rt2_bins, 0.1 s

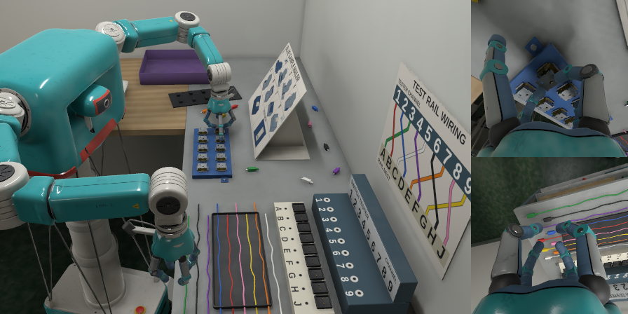R 523 -451 167, -1 0 -100, 68 73 0, 33, tips 0 -23 123, 22 0 123, 0 23 123, -23 0 123. L 413 318 41, 0 -1 -100, 94 33 0, 23, tips 0 19 111, 80 0 120, 0 -18 111, -79 0 120. Base. Camera 761 -992 870, -17 80 -58, 97 22 2

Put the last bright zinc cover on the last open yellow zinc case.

0 128 128 128 128 128 128 189 128 128 128 128 128 128 128 128 128 128 128 128 128 128 126 128 128 126 237 128 128 128 128 128 128 128 128 128 128 128 128 128 128 128
